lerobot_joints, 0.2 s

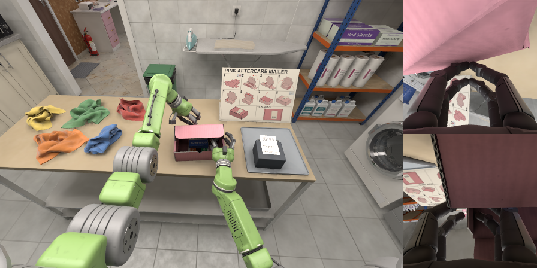R joints -20 -13 28 83 -63 -29 -10, 657 -93 927, 100 -6 -3, 6 100 6, 21, tips 18 -19 146, 18 19 146, -18 18 146, -18 -18 146. L joints -4 46 27 35 64 -114 -72, 725 41 962, 20 -46 -87, 51 80 -31, 0, tips 19 5 146, 18 -7 146, -18 -8 146, -18 4 147. Torso joints 666. Base. Head 0 46. Camera 115 1 1514, 69 1 -72, 1 -100 0
{"right_j1.pos": -20.2, "right_j2.pos": -13.4, "right_j3.pos": 27.7, "right_j4.pos": 82.7, "right_j5.pos": -63.1, "right_j6.pos": -28.9, "right_j7.pos": -9.7, "right_grip.pos": 17, "right_thumb_x.pos": 18.2, "right_thumb_y.pos": -18.6, "right_thumb_z.pos": 146.1, "right_index_x.pos": 18.4, "right_index_y.pos": 18.9, "right_index_z.pos": 145.8, "right_middle_x.pos": -18.4, "right_middle_y.pos": 18.3, "right_middle_z.pos": 146.4, "right_ring_x.pos": -18.4, "right_ring_y.pos": -18.3, "right_ring_z.pos": 146.4, "left_j1.pos": -4.0, "left_j2.pos": 46.2, "left_j3.pos": 26.6, "left_j4.pos": 35.5, "left_j5.pos": 63.9, "left_j6.pos": -113.7, "left_j7.pos": -72.0, "left_grip.pos": 0, "left_thumb_x.pos": 18.6, "left_thumb_y.pos": 5.4, "left_thumb_z.pos": 146.0, "left_index_x.pos": 18.4, "left_index_y.pos": -7.2, "left_index_z.pos": 146.3, "left_middle_x.pos": -18.4, "left_middle_y.pos": -8.3, "left_middle_z.pos": 146.1, "left_ring_x.pos": -18.4, "left_ring_y.pos": 4.4, "left_ring_z.pos": 146.6, "t1.pos": 666.1, "forward.pos": 0.0, "left.pos": 0.0, "turn_left.pos": 0.0, "pan.pos": 0.5, "tilt.pos": 46.2}

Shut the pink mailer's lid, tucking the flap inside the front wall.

{"right_j1.pos": -20.1, "right_j2.pos": -20.4, "right_j3.pos": 31.6, "right_j4.pos": 86.5, "right_j5.pos": -58.5, "right_j6.pos": -27.9, "right_j7.pos": -16.1, "right_grip.pos": 18, "right_thumb_x.pos": 18.1, "right_thumb_y.pos": -18.3, "right_thumb_z.pos": 146.2, "right_index_x.pos": 18.4, "right_index_y.pos": 19.5, "right_index_z.pos": 146.0, "right_middle_x.pos": -18.4, "right_middle_y.pos": 18.8, "right_middle_z.pos": 146.6, "right_ring_x.pos": -18.4, "right_ring_y.pos": -18.7, "right_ring_z.pos": 146.5, "left_j1.pos": -4.0, "left_j2.pos": 46.0, "left_j3.pos": 26.8, "left_j4.pos": 35.6, "left_j5.pos": 63.9, "left_j6.pos": -113.9, "left_j7.pos": -71.9, "left_grip.pos": 0, "left_thumb_x.pos": 18.6, "left_thumb_y.pos": 1.8, "left_thumb_z.pos": 144.8, "left_index_x.pos": 18.4, "left_index_y.pos": -3.4, "left_index_z.pos": 144.7, "left_middle_x.pos": -18.4, "left_middle_y.pos": -4.0, "left_middle_z.pos": 144.3, "left_ring_x.pos": -18.4, "left_ring_y.pos": -0.4, "left_ring_z.pos": 144.6, "t1.pos": 666.1, "forward.pos": 0.2, "left.pos": 0.1, "turn_left.pos": 0.0, "pan.pos": 0.5, "tilt.pos": 46.2}
